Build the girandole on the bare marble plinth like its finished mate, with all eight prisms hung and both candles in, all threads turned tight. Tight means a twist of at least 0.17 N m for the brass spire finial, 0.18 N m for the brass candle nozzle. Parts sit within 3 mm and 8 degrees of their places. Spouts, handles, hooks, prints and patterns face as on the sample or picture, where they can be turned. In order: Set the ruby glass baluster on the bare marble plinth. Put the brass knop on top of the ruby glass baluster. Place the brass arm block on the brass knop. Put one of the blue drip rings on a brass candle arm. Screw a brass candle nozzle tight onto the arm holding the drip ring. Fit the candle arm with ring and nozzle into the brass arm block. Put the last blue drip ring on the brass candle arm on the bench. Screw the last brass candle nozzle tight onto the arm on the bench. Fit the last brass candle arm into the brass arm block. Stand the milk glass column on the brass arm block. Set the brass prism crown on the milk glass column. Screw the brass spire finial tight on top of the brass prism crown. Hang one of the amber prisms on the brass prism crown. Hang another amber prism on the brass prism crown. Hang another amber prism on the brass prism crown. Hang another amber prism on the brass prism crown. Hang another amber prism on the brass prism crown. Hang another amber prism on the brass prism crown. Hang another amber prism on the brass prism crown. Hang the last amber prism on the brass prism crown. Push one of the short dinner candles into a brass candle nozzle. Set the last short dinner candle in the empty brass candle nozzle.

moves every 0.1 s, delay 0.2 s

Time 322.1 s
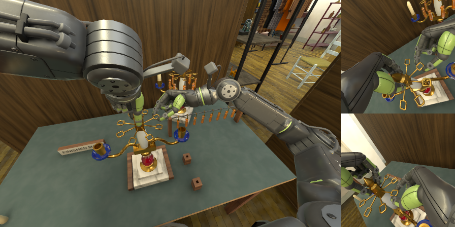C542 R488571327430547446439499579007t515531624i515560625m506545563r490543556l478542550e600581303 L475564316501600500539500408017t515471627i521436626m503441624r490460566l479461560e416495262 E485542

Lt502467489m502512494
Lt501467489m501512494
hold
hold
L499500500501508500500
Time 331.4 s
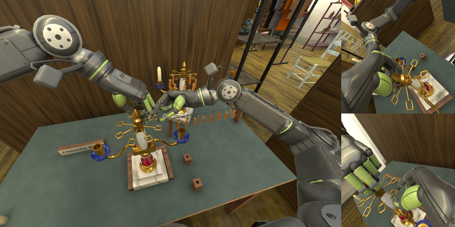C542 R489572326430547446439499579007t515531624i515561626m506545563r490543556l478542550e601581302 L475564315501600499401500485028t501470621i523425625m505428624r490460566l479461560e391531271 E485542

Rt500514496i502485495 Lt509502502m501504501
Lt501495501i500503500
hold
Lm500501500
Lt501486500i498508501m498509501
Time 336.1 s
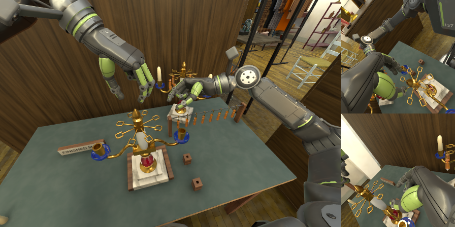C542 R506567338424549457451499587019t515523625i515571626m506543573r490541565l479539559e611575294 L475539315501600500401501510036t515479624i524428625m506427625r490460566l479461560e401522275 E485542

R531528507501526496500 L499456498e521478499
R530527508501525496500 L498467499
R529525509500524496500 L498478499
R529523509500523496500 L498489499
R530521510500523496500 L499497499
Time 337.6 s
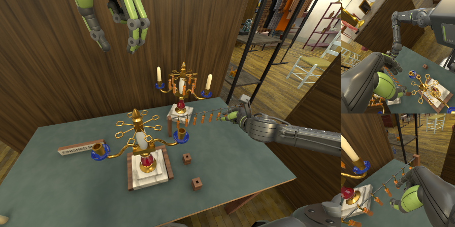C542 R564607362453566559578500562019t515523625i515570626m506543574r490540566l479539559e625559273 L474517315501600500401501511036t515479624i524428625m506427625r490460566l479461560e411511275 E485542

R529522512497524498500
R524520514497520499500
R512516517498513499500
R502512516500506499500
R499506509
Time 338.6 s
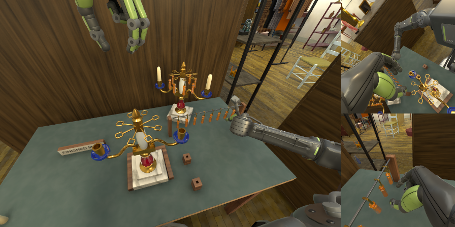C542 R579621373482570569597500526019t515523625i515570626m506543574r490540566l479539559e617577282 L474517315501600500401501511036t515479624i524428625m506427625r490460566l479461560e410511275 E485542

R500498500
L498499499
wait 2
R499499500t500502500i500498500
R498503505t500504499i500496499
R497507511t500509498i500491498m500500499r500500499l500500499e494506508
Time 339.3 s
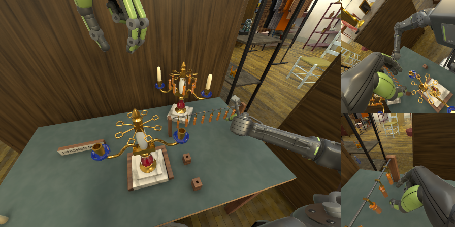C542 R579621374482570569597500526018t515524625i515570626m506543574r490540566l479539559e617577283 L474517315501600500401501511036t515479624i524428625m506427625r490460566l479461560e410511275 E485542

R495509514t500503499i500497499m500500501r500500501l500501500
R495508515t500506499i500495499m500500499r500500499l500500499
R495506514500499500500t500499501i500501501m500500501r500500501l500500501
R496503511t500504499i500495499m500500498r500500499l500500499
R497501505t500496501i500503501m500500501r500500501l500500501
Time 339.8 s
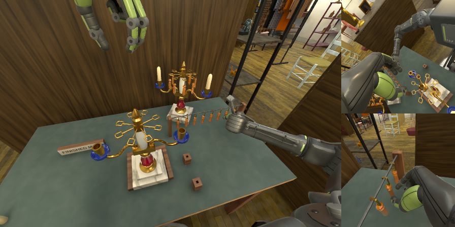C542 R577626381481571568596500526007t515531623i516563624m506543573r490540565l479539559e613581287 L474516315501600500401501511036t515479624i524428625m506427625r490460566l479461560e411511275 E485542

hold
hold
R500498499
hold
hold
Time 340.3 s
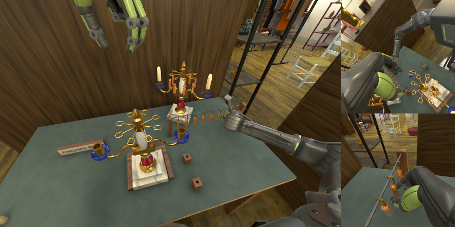C542 R576626383481570568596500527012t515527624i516566625m506543574r490540566l479539560e612583288 L474516315501600500401501511036t515479624i524428625m506427625r490460566l479461560e411511275 E485542

hold
hold
Rt500506500i500496500
hold
Ri500495500
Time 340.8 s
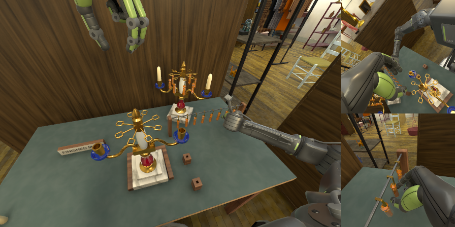C542 R577626383481570568596500527011t515528624i516566625m506543574r490540566l479539560e612583288 L474516315501600500401501511036t515479624i524428625m506427625r490460566l479461560e411511275 E485542

Rt500504500i500495500
Rt500504500i500495500
Rt500502499i500497499
Rt500507497i501493497m500500498r500500498l500500498
Rt501512496i502489496m500500497r500500497l501500497
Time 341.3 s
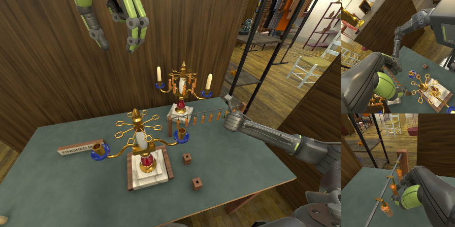C542 R577626383481570568596500527004t515533625i515561626m506543574r490540566l479539560e612583288 L474516315501600500401501511036t515479624i524428625m506427625r490460566l479461560e411511275 E485542

Rt501513496i502489496m500500497
Rm500500497r500500497l501501497
Ri502489496m500500497r500500497
Rm500500497l500500498
Rm500500497r500500497l500500498
R499496499
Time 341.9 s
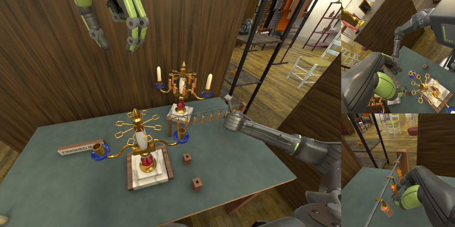C542 R577626383481570568596500527003t515534624i516560625m507544569r490540561l479540555e612583288 L474516315501600500401501511036t515479624i524428625m506427625r490460566l479461560e411511275 E485542

R499492499m500500497r500501497l500501498
R500489497
R501490493m500500497r500501498l500501498
R502493490
R503496488
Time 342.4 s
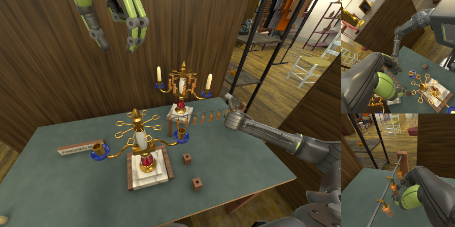C542 R577623382481570568596500527003t515534624i516560625m507544565r490541558l479541553e613581287 L474516315501600500401501511036t515479624i524428625m506427625r490460566l479461560e411511275 E485542

R503497484500499500500m500501499r499501499l500501499
R500495478500496500500
R493491476500490500500
R483487480500483500500
R475485485500477500500
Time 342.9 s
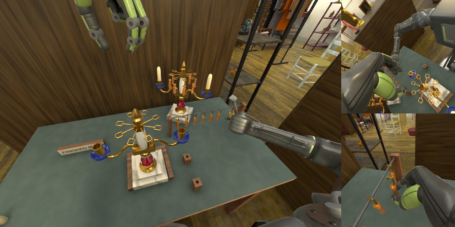C542 R577621374478571567595500531003t515534624i516560625m507545563r490542556l478542551e619574281 L474516315501600500401501511036t515479624i524428625m506427625r490460566l479461560e411511275 E485542

R470484489500474500500
R468484490500472500500
R467483491500472500500
R466483492500472500500
R466483493500472500500
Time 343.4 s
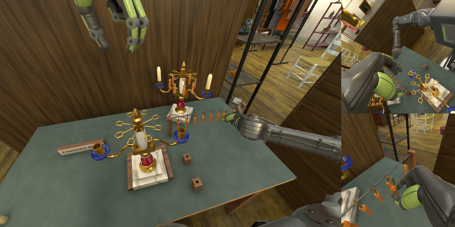C542 R562614366451571551572500570003t515534624i516560625m507545563r490542556l478542551e623563275 L474516315501600500401501511036t515479624i524428625m506427625r490460566l479461560e411511275 E485542

R466483492500472501500
R465484492500472501500
R464484491500472500500
R463484491501472500500
R463485491501472500500
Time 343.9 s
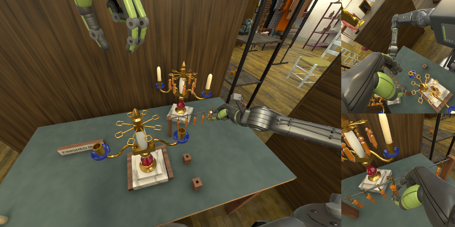C542 R542606361432571519527500596003t515534624i516560625m507545563r490542556l478542551e623563277 L474516315501600500401501511036t515479624i524428625m506427625r490460566l479461560e411511275 E485542

R463485492500472500500e488511522
R463485493500472500500e483514527
R463485493500472500500t502512496r500501499
R462485493500471500500 L499500499
R462484494501471500500
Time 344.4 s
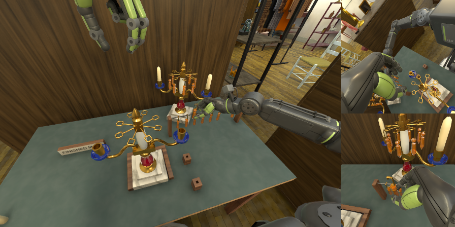C542 R522598356431571483476500597003t515534624i516560625m507545563r490542556l478542551e615571289 L474517315501600500401501511036t515479624i524428625m506427625r490460566l479461560e410511275 E485542

R463484494501472500500
R463485493500472500500
R463485493500472500500
R462485493500472500500
R462486493501473500500
